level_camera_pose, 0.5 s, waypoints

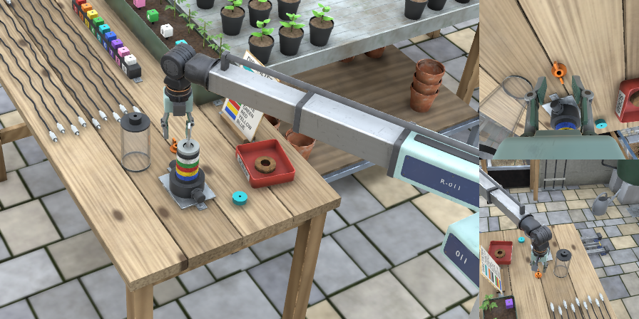R -67 1360 1619, 0 100 0, 99 0 14, 46. Base. Camera 1421, 5 67 75, 100 -7 0
R483840655500600500599500514046 B500500500

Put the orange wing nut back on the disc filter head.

R483850655
